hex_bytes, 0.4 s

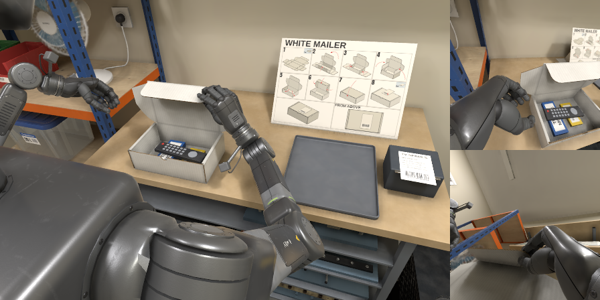R -90 400 748, -65 -14 75, -9 -96 -26, 0, tips 16 42 124, 20 54 126, 4 54 125, -14 53 123, -28 49 109. L -377 426 786, 65 74 -18, -27 0 -96, 31, tips 15 -24 124, 21 -70 126, 4 -70 125, -13 -70 121, -28 -73 109. Base. Camera 1470, -4 62 78, 100 7 0

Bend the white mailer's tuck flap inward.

7EE8C480B9CE804B20FEA82571186280C8E785E80284181A7EC87683180080D80089B4A573491EA536C7B047FF7F380380080080080080080080080C7FF80080C800800800800
